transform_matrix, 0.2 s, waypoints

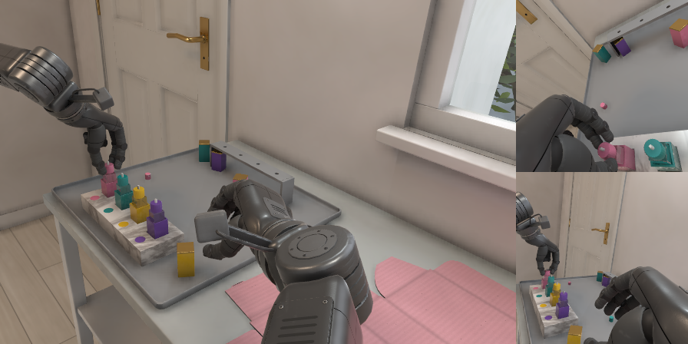R 431 -185 158, -9 71 -70, 66 57 50, 36, tips 15 21 124, 21 72 125, 4 72 125, -12 73 122, -28 75 109. L 458 194 99, 1 -1 -100, -90 -43 0, 17, tips 15 -30 125, 24 -62 126, 6 -62 126, -10 -40 66, -21 -39 60. Base. Camera 149 -551 472, 62 65 -44, 74 -68 5
right matrix: -0.749 0.657 -0.086 0.431 0.417 0.568 0.709 -0.185 0.514 0.496 -0.700 0.158; gripper: 0.036; thumb: 0.015 0.021 0.124; index: 0.021 0.072 0.125; middle: 0.004 0.072 0.125; ring: -0.012 0.073 0.122; little: -0.028 0.075 0.109
left matrix: 0.433 -0.902 0.008 0.458 -0.902 -0.433 -0.009 0.194 0.011 -0.003 -1.000 0.099; gripper: 0.017; thumb: 0.015 -0.030 0.125; index: 0.024 -0.062 0.126; middle: 0.006 -0.062 0.126; ring: -0.010 -0.040 0.066; little: -0.021 -0.039 0.060
base: 0.000 0.000 0.000

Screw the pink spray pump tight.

right matrix: -0.749 0.657 -0.085 0.431 0.417 0.568 0.710 -0.185 0.515 0.496 -0.699 0.158; gripper: 0.037; thumb: 0.015 0.021 0.125; index: 0.021 0.072 0.126; little: -0.027 0.075 0.109
left matrix: 0.617 -0.787 0.003 0.458 -0.787 -0.617 0.001 0.194 0.001 -0.003 -1.000 0.098; gripper: 0.000; thumb: 0.016 -0.035 0.124; index: 0.023 -0.058 0.125; middle: 0.006 -0.059 0.125; little: -0.021 -0.039 0.059
